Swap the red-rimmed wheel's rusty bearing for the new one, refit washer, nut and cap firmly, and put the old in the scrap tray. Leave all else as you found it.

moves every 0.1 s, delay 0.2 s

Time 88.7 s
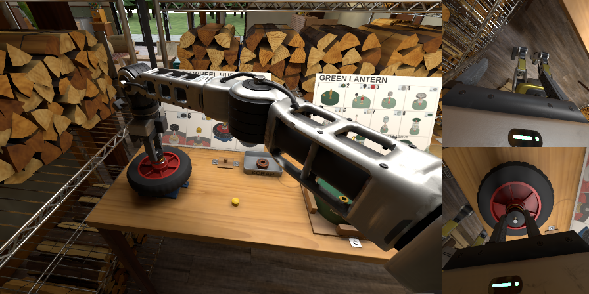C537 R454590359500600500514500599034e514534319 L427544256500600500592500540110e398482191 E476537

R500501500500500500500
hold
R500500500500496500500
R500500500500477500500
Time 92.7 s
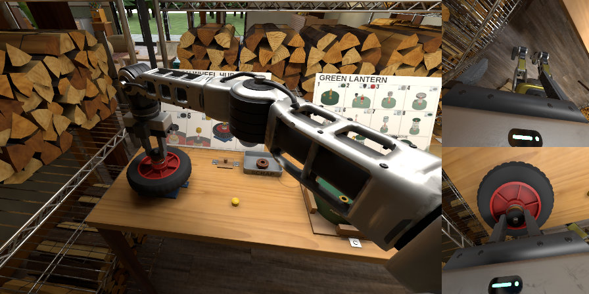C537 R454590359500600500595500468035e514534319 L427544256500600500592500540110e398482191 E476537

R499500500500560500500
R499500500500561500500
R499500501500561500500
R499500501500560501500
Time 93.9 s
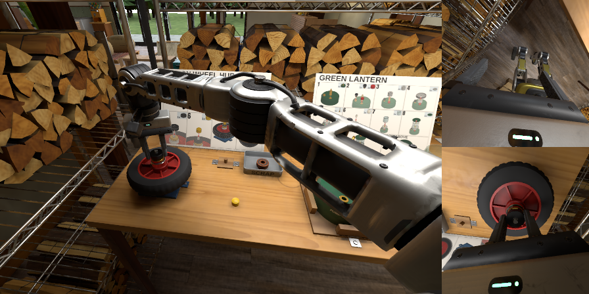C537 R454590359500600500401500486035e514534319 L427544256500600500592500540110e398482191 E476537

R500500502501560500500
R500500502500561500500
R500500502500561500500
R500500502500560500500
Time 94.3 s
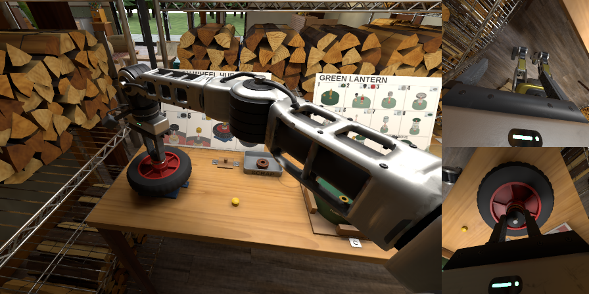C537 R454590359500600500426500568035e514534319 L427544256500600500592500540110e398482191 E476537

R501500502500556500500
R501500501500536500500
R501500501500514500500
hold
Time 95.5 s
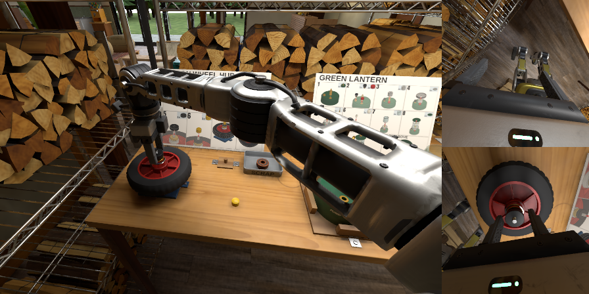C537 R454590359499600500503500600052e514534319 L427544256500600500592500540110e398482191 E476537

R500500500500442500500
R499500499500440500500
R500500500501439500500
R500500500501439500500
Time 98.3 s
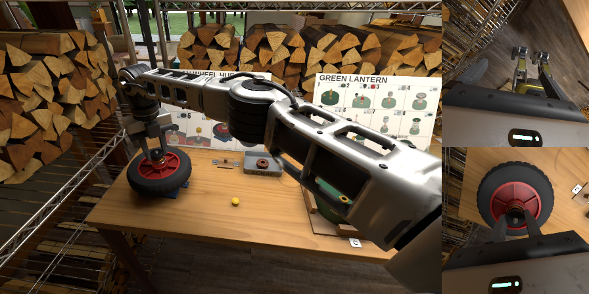C537 R454590359500600500584500555037e514535319 L427544256500600500592500540110e398482191 E476537

R500500500500558500500
R500500500500560500500
R500500500500560500500
R500500500500560500500
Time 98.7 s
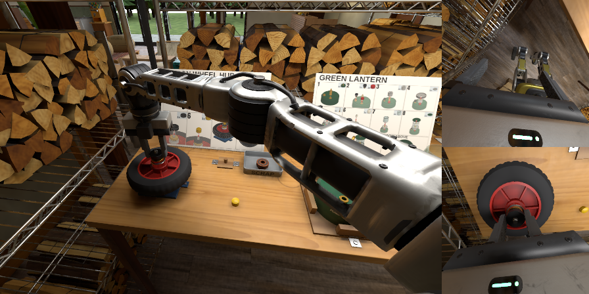C537 R454590359500600500598500479037e514535319 L427544256500600500592500540110e398482191 E476537

R499500500500561500500
R499500500500561500500
R499500500500560500500
R499500501500560500500
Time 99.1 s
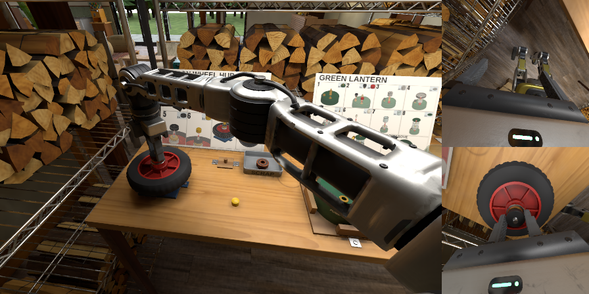C537 R454590359500600500545500411037e514535319 L427544256500600500592500540110e398482191 E476537

R499500501500560500500
R499500501500560500500
R499500501500561500500
R499500501500561500500
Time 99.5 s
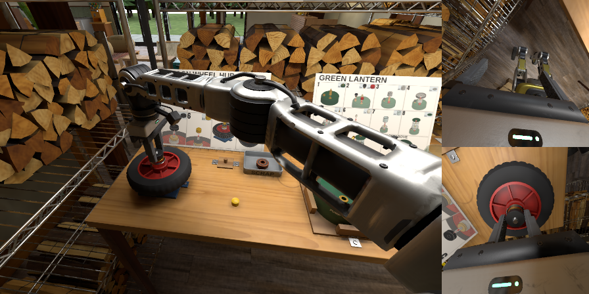C537 R454590359500600500460500408037e514535319 L427544256500600500592500540110e398482191 E476537

R499500501500560500500
R499500502500560500500
R499500502500561500500
R499500502500561500500
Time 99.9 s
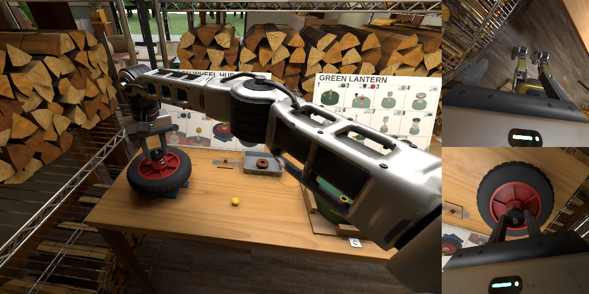C537 R454590359500600500407500463037e514535319 L427544256500600500592500540110e398482191 E476537

R500500502500560500500
R500500502500560500500
R500500502500561500500
R500500502500561500500
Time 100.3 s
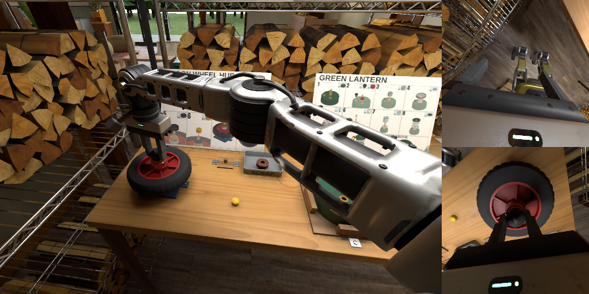C537 R454590359500600500413500549037e514535319 L427544256500600500592500540110e398482191 E476537

R500500502500561500500
R500500501500556500500
R501500501500536500500
hold
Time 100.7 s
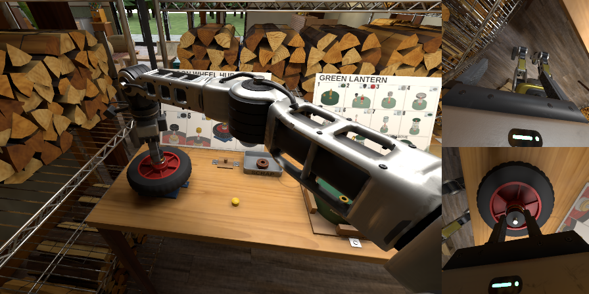C537 R454590359500600500483500599037e514535319 L427544256500600500592500540110e398482191 E476537

hold
hold
R500500501500500500515
hold
hold
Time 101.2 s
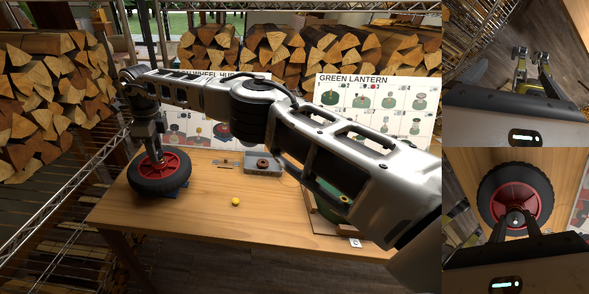C537 R454590359500600500504500600037e514534319 L427544256500600500592500540110e398482191 E476537

hold
R500500499500487500500
R500500500500463500500
R500500500500446500500
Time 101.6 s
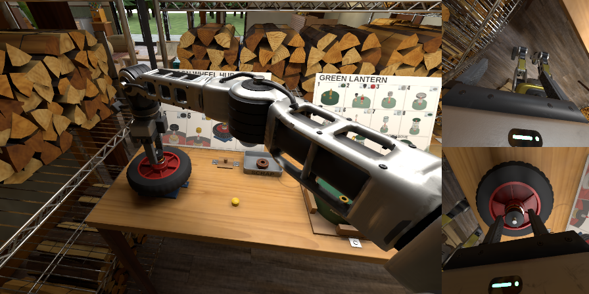C537 R454590359500600500502500600052e514534319 L427544256500600500592500540110e398482191 E476537

R500500500500441500500
R500500500500440500500
R500500500500440500500
R500500500500440500500
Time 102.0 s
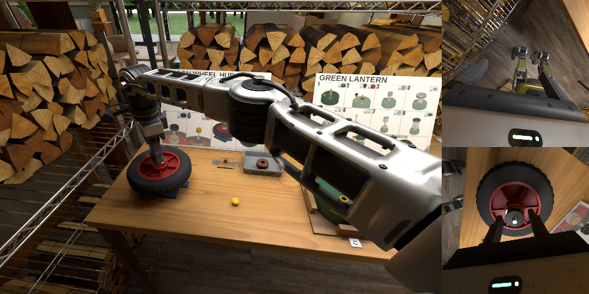C537 R454590359500600500432500573052e514535319 L427544256500600500592500540110e398482191 E476537

R500500500500440500500
R500500500500439500500
R500500500500439501500
R500500500500440501500
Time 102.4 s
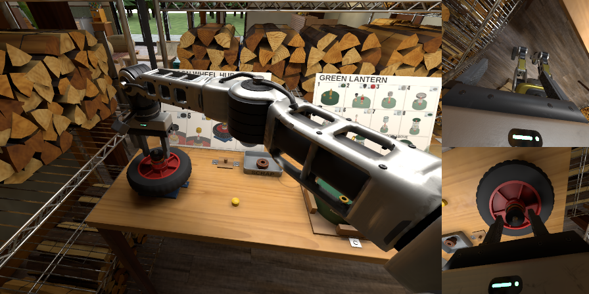C537 R454590359500600500400500493052e514535319 L427544256500600500592500540110e398482191 E476537

R500500500500440500500
R500500500501440500500
R500500500501440500500
R500500501500440500500
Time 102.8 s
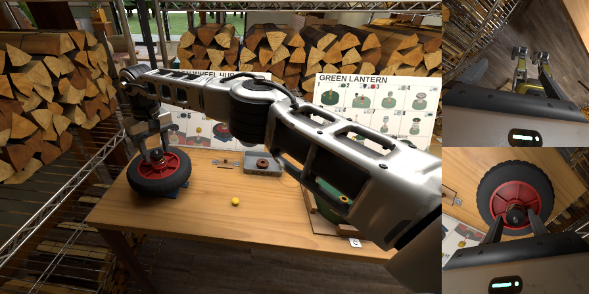C537 R454590359500600500434500425052e514535319 L427544256500600500592500540110e398482191 E476537

R500500500500440500500
R500500499500440500500
R500500500500440500500
R500500500500440500500
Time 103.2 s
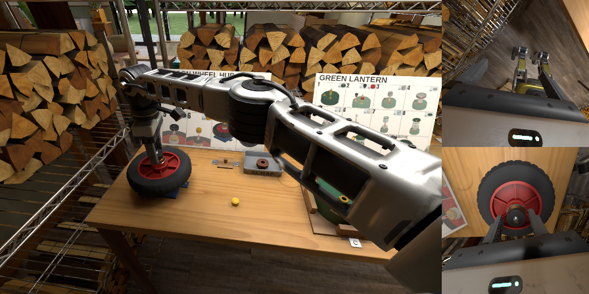C537 R454590359500600500527500404052e515535319 L427544256500600500592500540110e398482191 E476537

R500500500500440500500
R500500500500440500500
R500500500500440500500
R500500500500440500500
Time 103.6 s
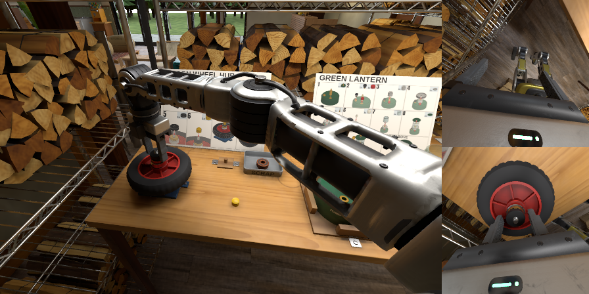C537 R454590359500600500592500460052e515535319 L427544256500600500592500540110e398482191 E476537

R500500500500440500500
R500500500500453500460
R500500500500476500460
R500500500500494500460
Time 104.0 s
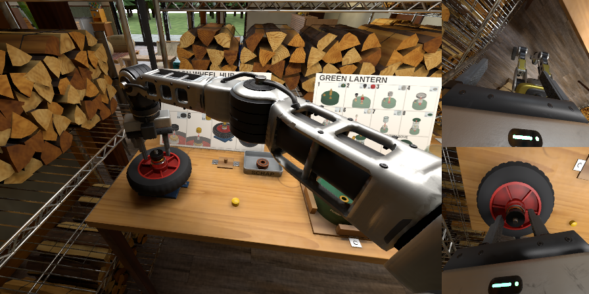C537 R454590359499600500593500536052e515535319 L427544256500600500592500540110e398482191 E476537

R500500500500500500490
R500500500500513500490
R500500500500537500490
R500500500500554500500
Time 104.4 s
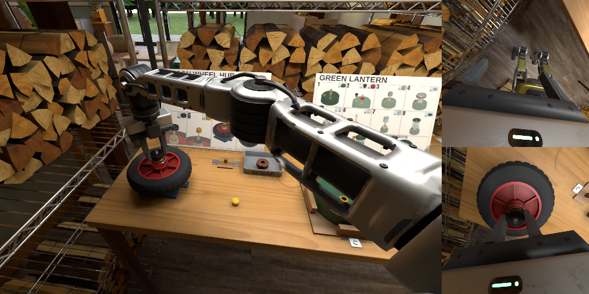C537 R454590359499600500584500555036e515535319 L427544256500600500592500540110e398482191 E476537

R500500500500560500500
R500500500500560500500
R500500500500560500500
R500500500499560500500
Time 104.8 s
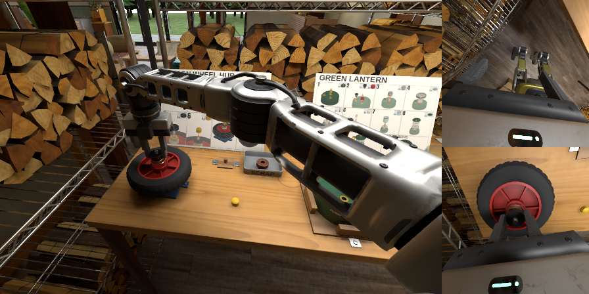C537 R454590359500600500598501479036e515535319 L427544256500600500592500540110e398482191 E476537

R499500500499561500500
R499500500500561500500
R499500501500560500500
R499500501500560500500
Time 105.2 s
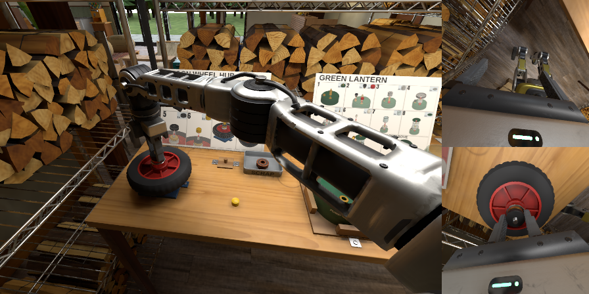C537 R454590359500600500555500416036e515535319 L427544256500600500592500540110e398482191 E476537

R499500501500560500500
R499500501499561500500
R499500501500561500500
R499500501500560500500
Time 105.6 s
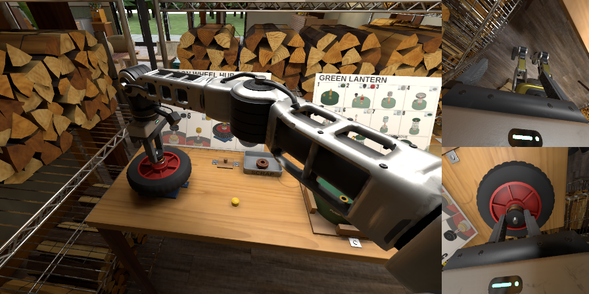C537 R454591359500600500459500409036e514535319 L427544256500600500592500540110e398482191 E476537

R499500501500560501500
R499500502500561501500
R499500502500561500500
R499500502500560500500
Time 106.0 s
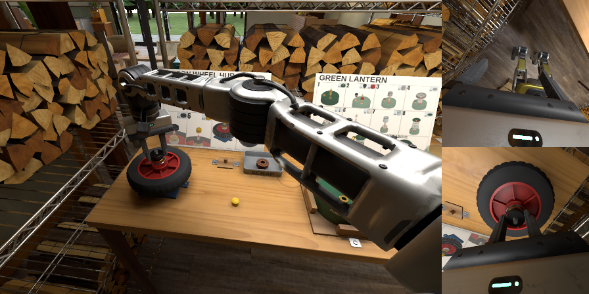C537 R454591359500600500407500464036e514535319 L427544256500600500592500540110e398482191 E476537

R500500502500560500500
R500500502500561500500
R500500502500561500500
R500500502500561500500
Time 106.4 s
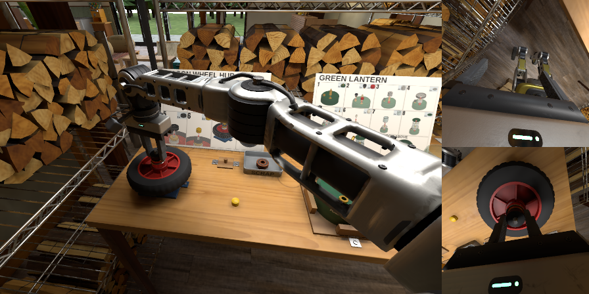C537 R454591359500600500413500549036e514535319 L427544256500600500592500540110e398482191 E476537

R500500501500560500500
R500500501500547500500
R500500501500524500500
hold
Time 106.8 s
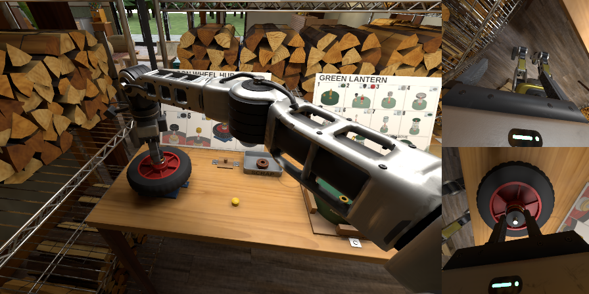C537 R454591359500600500484500599036e514535319 L427544256500600500592500540110e398482191 E476537

hold
R500500501500500500516
hold
hold
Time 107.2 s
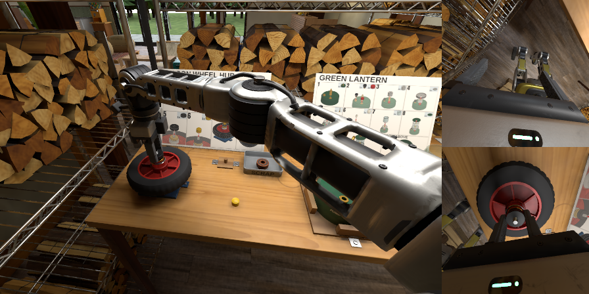C537 R454591359500600500505500600036e514535319 L427544256500600500592500540110e398482191 E476537

hold
R500500500500495500500
R500500500500475500500
R500500500500453500500
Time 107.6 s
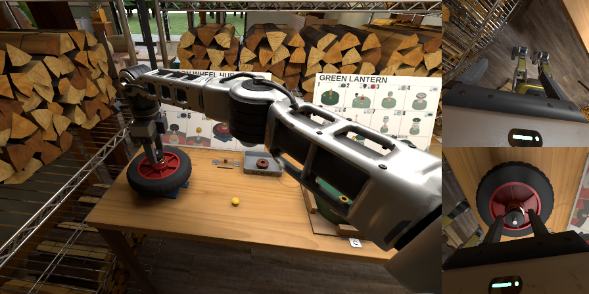C537 R454591359500600500505500600052e514535319 L427544256500600500592500540110e398482191 E476537

R500500500500442500500
R500500500500440500500
R500500500501440500500
R500500500501440500500
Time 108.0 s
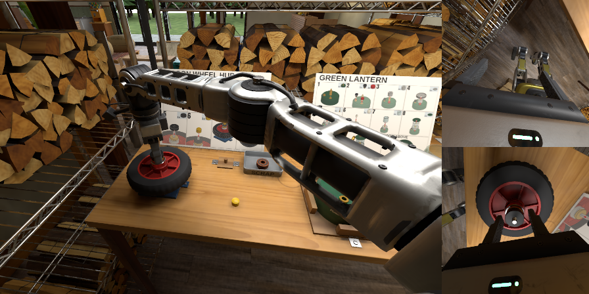C537 R454591359500600500450500587052e514535319 L427544256500600500592500540110e398482191 E476537

R500500500500439500500
R500500500500439500500
R500500500500440500500
R501500500500440500500
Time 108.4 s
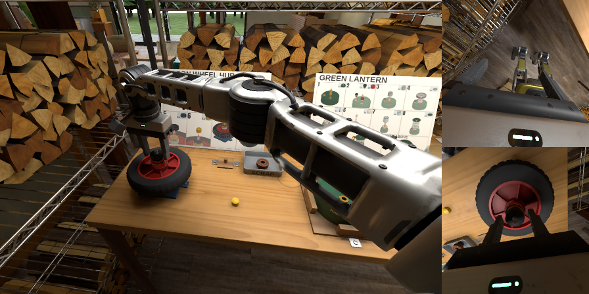C537 R454591359500600500401500515052e514535319 L427544256500600500592500540110e398482191 E476537

R500500500500440500500
R500500500500440500500
R500500500500440500500
R500500500500440500500
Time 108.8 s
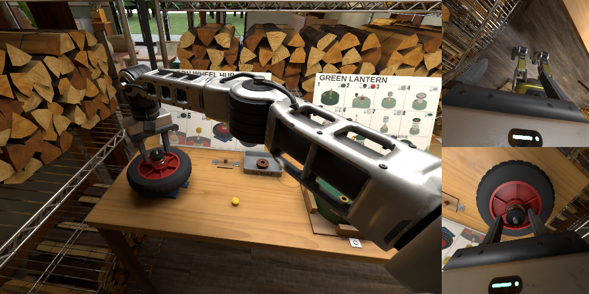C537 R454591359500600500434500425052e514535319 L427544256500600500592500540110e398482191 E476537

R500500500500440500500
R500500500500439500500
R500500500500439500500
R500500500500440500500
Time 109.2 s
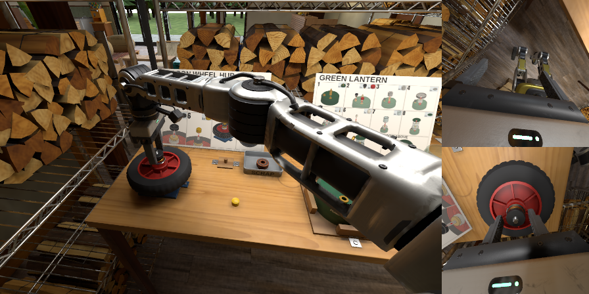C537 R454591359500600500516500401052e514535319 L427544256500600500592500540110e398482191 E476537

R500500500500440500500
R500500500500440500500
R500500500500440500500
R500500500500440500500
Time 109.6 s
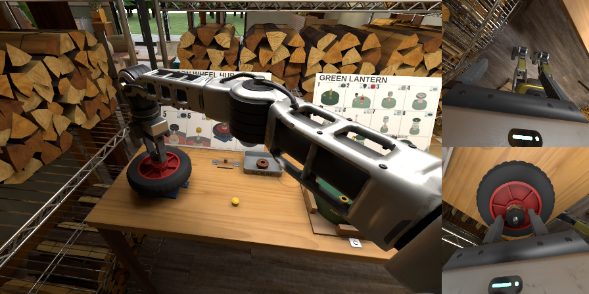C537 R454591359500600500581500442052e514535319 L427544256500600500592500540110e398482191 E476537

R500500500500440500500
R500500500500443500460
R500500500500464500460
R500500500500487500460
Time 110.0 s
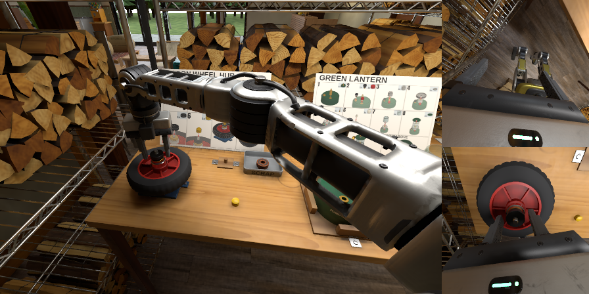C537 R454591359500600500597500526052e515535319 L427544256500600500592500540110e398482191 E476537

R500500500500498500490
R500500500500504500490
R500500500500523500490
R500500500500544500500
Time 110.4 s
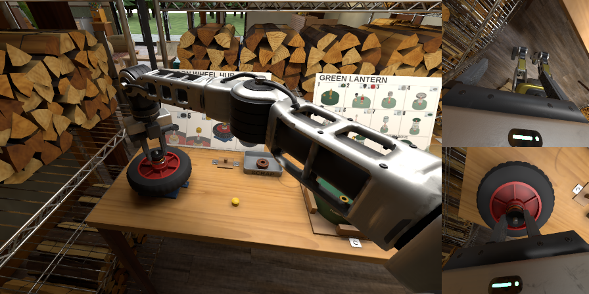C537 R454591359500600500584500555034e515535319 L427544256500600500592500540110e398482191 E476537

R500500500500553500500
R500500500499555500500
R500500500499556500500
R500500500500556500500
